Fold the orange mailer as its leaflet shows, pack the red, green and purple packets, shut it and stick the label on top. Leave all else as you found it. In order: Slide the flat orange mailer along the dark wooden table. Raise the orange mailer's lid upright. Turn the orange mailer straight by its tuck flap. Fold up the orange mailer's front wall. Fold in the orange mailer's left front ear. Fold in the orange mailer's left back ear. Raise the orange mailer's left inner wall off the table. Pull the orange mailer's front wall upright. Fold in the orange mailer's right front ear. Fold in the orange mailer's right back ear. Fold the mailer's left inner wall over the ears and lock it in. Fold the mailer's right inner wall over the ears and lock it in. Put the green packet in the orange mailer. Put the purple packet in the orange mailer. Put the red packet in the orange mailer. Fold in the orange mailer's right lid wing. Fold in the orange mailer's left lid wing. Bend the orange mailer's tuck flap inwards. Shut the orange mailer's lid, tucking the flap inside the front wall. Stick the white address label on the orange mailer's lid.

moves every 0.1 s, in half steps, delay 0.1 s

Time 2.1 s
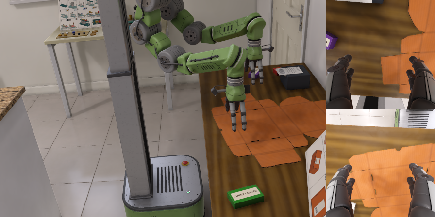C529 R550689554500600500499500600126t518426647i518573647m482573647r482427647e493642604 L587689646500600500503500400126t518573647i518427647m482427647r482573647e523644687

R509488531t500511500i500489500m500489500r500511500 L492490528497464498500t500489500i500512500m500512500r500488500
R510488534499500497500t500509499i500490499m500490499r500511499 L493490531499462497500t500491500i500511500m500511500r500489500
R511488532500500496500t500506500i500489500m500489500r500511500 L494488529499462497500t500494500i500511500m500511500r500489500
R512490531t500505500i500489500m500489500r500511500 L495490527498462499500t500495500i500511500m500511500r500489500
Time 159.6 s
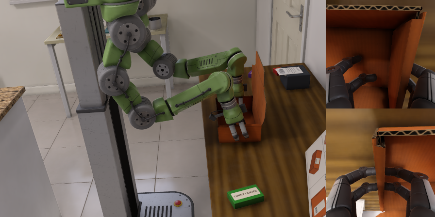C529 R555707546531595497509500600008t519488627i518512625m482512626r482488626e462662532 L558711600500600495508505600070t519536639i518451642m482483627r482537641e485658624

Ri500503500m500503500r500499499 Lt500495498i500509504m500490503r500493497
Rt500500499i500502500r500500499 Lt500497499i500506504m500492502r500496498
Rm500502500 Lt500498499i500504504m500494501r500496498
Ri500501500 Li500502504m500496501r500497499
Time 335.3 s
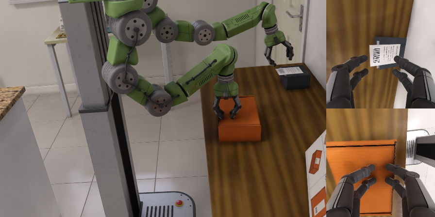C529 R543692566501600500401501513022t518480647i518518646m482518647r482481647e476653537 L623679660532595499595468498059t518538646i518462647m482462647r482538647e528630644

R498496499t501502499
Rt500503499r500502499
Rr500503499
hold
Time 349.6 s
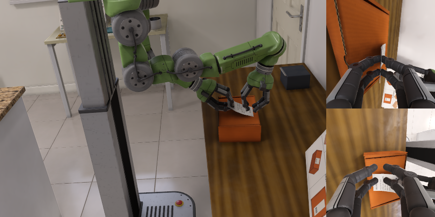C529 R565679559471596503405470512012t518486646i518514646m482514647r482486647e509621542 L547685573581558490558419492000t518505645i518495646m482494646r482504646e459659646

R489528564502502501500 L496502500e499494502
R487532544 Le500494500
R482536522
R483530508
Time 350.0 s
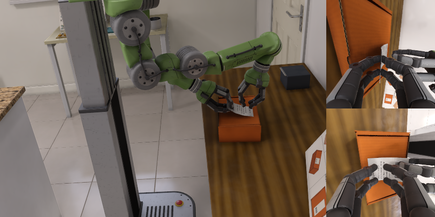C529 R564685571469595504406469513012t518486646i518514646m482514647r482486647e509626546 L547686573581558489558419492000t518505645i518495646m482494646r482504646e459658646

R488528500
R494524499
R494522499
R496518500
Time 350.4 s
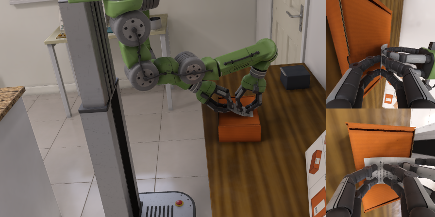C529 R562691572470595504406469513011t518487646i518514646m482514647r482486646e507630546 L547686573580558490558419492000t518505645i518495646m482494646r482504646e459658646

R496518500
R494518499t500497502
Rt500494503r500496502
Rt500493504r500494503
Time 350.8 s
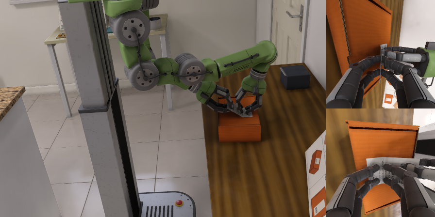C529 R562692572471596504405471513007t519491644i518514646m482514647r482490645e508630546 L547686573580558489558419492000t518505645i518495646m482494646r482504646e459658646

Rt500491504r500493503
Rt500490505r500492503
Rt500489505r500491504
Rt500488505r500490504
Rt500487505r500490504
Rt499486506r500489504
Rt499485506r500488504 Lt500490495i500515493m500516492r500483491
L498496499501500503500t500501500i500501500m500501500r500499500
Rt500484506r500488504 Li500499500m500499500r500501500
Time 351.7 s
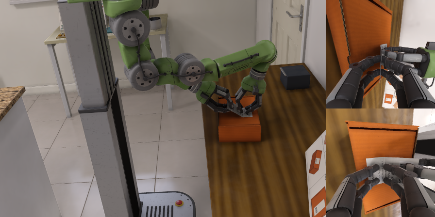C529 R562691572471596504405471513008t518490645i518514646m482514647r482489646e507630546 L547686573581558489558419492000t518505645i518495646m482494646r482505646e459658646

Rt500483505r500487504 L498494499501500503500t500501500i500499500m500498500r500501500
Rt500483505 L497496501t500501499i500499499m500498499r500501499
Rt499482505r500487504 L497496501501500503500t500502499i500498499m500498499r500502499
Rt499481506r500486504 L496496500t500510500i500490499m500492499r500511500
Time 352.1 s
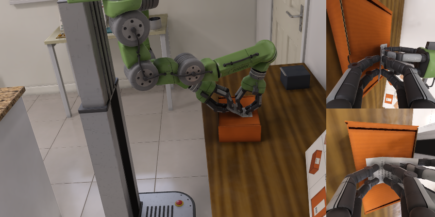C529 R562691572471596504405471513009t519489645i518514646m482514647r482488646e507630546 L547686573579560490559420492000t518508645i518492646m482490647r482506646e459658646

L496496500t500512501i500489500m500490498r500512500
Rt499480506 L494496499500502504500t500508501m500491498
Rr500485505 Lt500503501m500494498
L491498499500504507500
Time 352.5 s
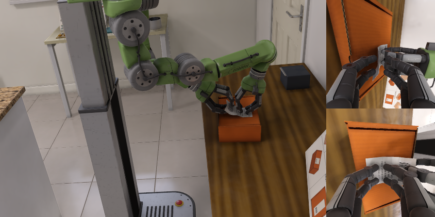C529 R562691572471596504405470513009t518489645i518514646m482514647r482488646e507630546 L546685573578561490561421492021t518519646i518482646m482479647r482517646e459658645

L487500499501506510500
Rr500484504 L486500501501506510500m500500498
Rt499479505 L483500501500506512500m500501498
Rt499479506r500483505 L480498502500506512500
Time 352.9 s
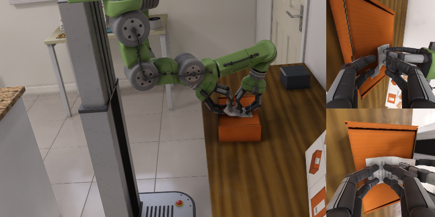C529 R562691572471595504405470513009t518489645i518514646m482514647r482488646e507630546 L545686574575565489564424489022t518519647i518481646m482479646r482519646e459657646

Rt499478506r500482505 L477498503500508512500m500500499
L475500506502512513500
Rr500481505 L472500511502514513500m500497500
R494520499r500481505 L473498517501514510500m500498501
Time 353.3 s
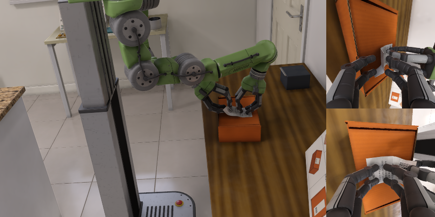C529 R562691572471595504405470513010t518488645i518514646m482514647r482487646e507630546 L542686575569571486569429485022t518519647i518481646m482481645r482519646e457656648

Rt499479505 L480502521501514510500m500500501
L484502526501514510500
L485502533502514508500
Rt500481505 L487500529501510505500
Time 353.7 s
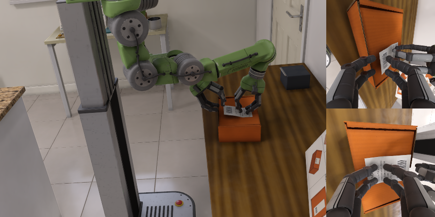C529 R562691572471596504405471513012t518486646i518514646m482514647r482485646e507630546 L536686579563575480572434477022t518519647i518481646m482480646r482519646e450653652

Rt500481505 L494500517
Rt500482505
hold
hold
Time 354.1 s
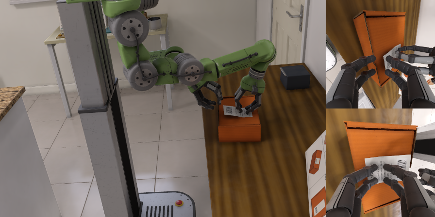C529 R562691572471596504405471513012t518486646i518514646m482514647r482486646e507630546 L535686583561576478572435475022t518519647i518481646m482481646r482519646e448652654

Rt499483505
hold
Rr500484505 L507504500
L510506499
Rt500484505
hold
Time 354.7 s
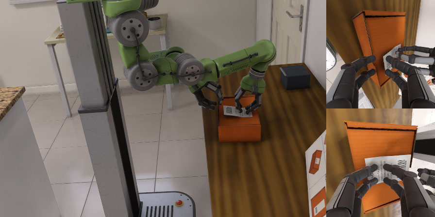C529 R562691572471596504405471513011t518487646i518514646m482514647r482486646e507630546 L535687582561576478572435475022t518519647i518481646m482481646r482519646e448653653

hold
R497516498t500477504i500506500m500506500r500477504 L494492517501486505500t500506500i500494500m500494500r500506500
R497508498t500470503i500512501m500512500r500469503 L485484536503472511500t500511500i500489500m500489500r500511500
R498498496500498500500t500466501i500513500m500513500r500465501 L485478552503468514500
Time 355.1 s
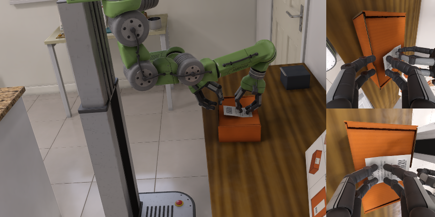C529 R561691572471596504405470513016t518484646i518516646m482516647r482484647e507630546 L534686585560578482575437479027t518522647i518479646m482478646r482521646e449652654

R498490496499498497500t499469500r500466500 L494478564501472517500m500494500
R492488498497498486500m500505500r500474499 L504478585501478522500e459492470
R479486499496500476500t500493500 L509476600499484525500e455500444
R460486504497500467500t500512499i500484495m500484495r500519497 L513474602499490528500e475502419
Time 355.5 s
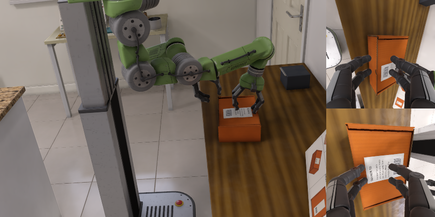C529 R561688572477597503403477513060t518452647i518527646m482527647r482451648e500632545 L534682600552585493585448493043t518530647i518470646m482470646r482529646e442651648

R445488506496500465500t501533494i500465485m500464484r500549487 L521470592501492529500e520502409
R447500505497500470500t501500500i500503501m500503501r500498500 L540470581505496531500
R463512503496500479500t500495501r500486502 L557472568506498532500
R482522503498500487500t500494502r500482504 L553478544506500525500
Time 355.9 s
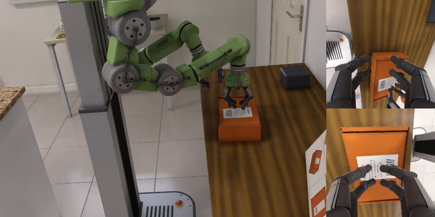C529 R552687573500600501401500513028t519468646i518512642m482511642r482472645e482639540 L539676618533594495594466496044t518530647i518470646m482470646r482529646e453650632

R492526502500500493500i500510502r500503500 L535486524502500515500
R496528500499500497500t500505500r500511499 L515494509
R496522500t500505500r500506500 L502496504502498501500
R496516500t500504500r500505500
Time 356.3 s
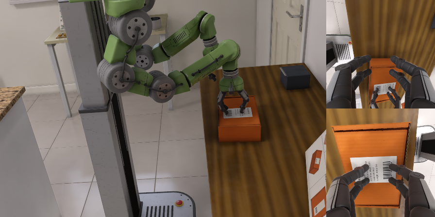C529 R551692573505600499401505513044t518467646i518527646m482527646r482468646e479642539 L545674623524597496597476496044t518530647i518470646m482470646r482529646e461647631

R496516500t500505499i500493498m500493498r500508498
Rt500517495i500476492m500476492r500527492
Rt500526491i500465485m500465485r500538484e498508499 Le495492501
Rt500519494i500478491m500478491r500525490
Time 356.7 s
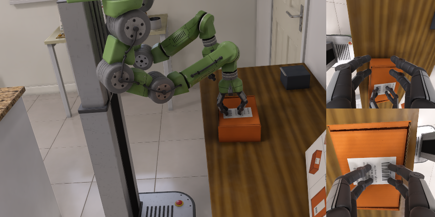C529 R550693573505600500401505513029t518475645i518520644m482520644r482478644e479642539 L544674623524597497597476496044t518530647i518470646m482470646r482529646e461647631

Rt500486505i500521507m500521507r500481507
Rt500481507i500527510
hold
R497510498t500487504i500514504m500516504r500486503
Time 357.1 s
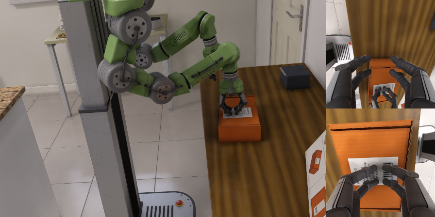C529 R550692574506600499401506513025t519478645i518519644m482519644r482480645e479642540 L545674623524597497597476496044t518530647i518470646m482470646r482529646e461646631

Rt500491502i500512503m500513503r500489502
Rt500492502i500512503m500513503r500490502
Rt500494501i500512503m500512503r500493501
Ri500512502m500512502 L498498499
